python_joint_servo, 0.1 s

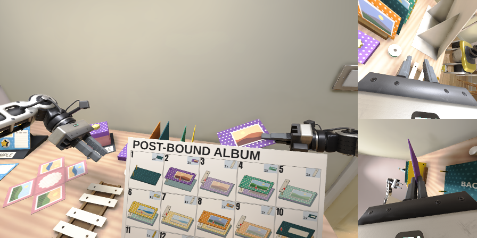R joints 74 74 -93 73 -4 54 -37, 532 -359 951, 54 80 -26, 20 -42 -88, 4. L joints 85 45 -89 63 -43 90 -69, 495 201 955, -28 -70 -65, -94 7 34, 30. Torso joints 376. Base. Camera 130 -9 1274, 87 -8 -49, -9 -100 0
right.servo_j([1.287, 1.284, -1.625, 1.272, -0.065, 0.949, -0.645])
right.gripper.move(0.004)
left.servo_j([1.491, 0.781, -1.561, 1.099, -0.746, 1.577, -1.204])
left.gripper.move(0.030)
torso.move(0.376)
base.move(0.000, 0.000, 0.000)

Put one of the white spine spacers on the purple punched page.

right.servo_j([1.209, 1.261, -1.709, 1.119, 0.143, 1.104, -0.710])
right.gripper.move(0.000)
left.servo_j([1.402, 0.810, -1.543, 1.061, -0.795, 1.548, -1.463])
